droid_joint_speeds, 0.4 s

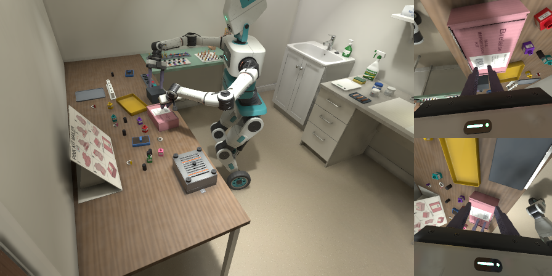R joints 89 16 -86 58 -73 69 -78, 616 3 161, 9 50 -86, -88 -37 -31, 69. L joints 76 54 -83 91 -74 52 -39, 559 163 101, 25 -59 -77, 92 39 0, 27. Torso joints 307. Base. Camera 515 1511 953, -14 -76 -64, -99 14 5

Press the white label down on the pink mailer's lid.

[0.00, 0.00, 0.00, 0.00, 0.00, 0.00, 0.00, 0.30, 0.01, 0.53, 0.17, 0.18, 0.26, 0.30, -0.30, 0.47, 0.000, 0.000, 0.000, 0.000]
